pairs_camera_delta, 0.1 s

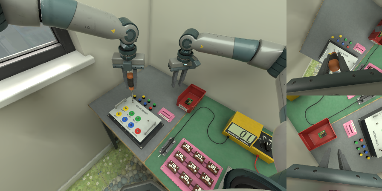R 190 -63 724, 0 65 76, -98 15 -13, 30. L -59 -50 629, 0 66 75, 100 5 -4, 29. Base. Head -12 49. Camera 628, 0 -66 -76

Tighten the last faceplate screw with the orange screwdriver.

R: position x=+0 y=+0 z=+0 | L: position x=+0 y=-1 z=+0 rotation rx=+0.2 ry=-25.6 rz=-29.4 grip=-29 | base forward=+0 left=+0 turn_left=+0.0 | head pan=+0.1 tilt=+0.0
